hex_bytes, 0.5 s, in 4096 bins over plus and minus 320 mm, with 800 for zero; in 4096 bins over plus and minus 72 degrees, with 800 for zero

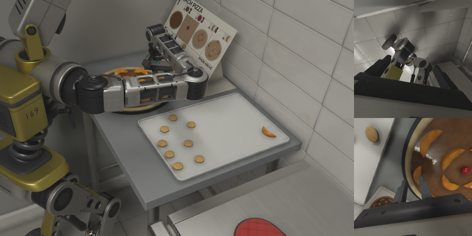R -22 805 1236, 12 99 -3, -96 12 26, 30. L -450 1040 1236, 17 97 -17, 98 -16 8, 110. Base. Camera 1722, 3 62 79, 100 -4 0

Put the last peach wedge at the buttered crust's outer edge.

8D84E38117BE800660BAA800800800800800800000800800800
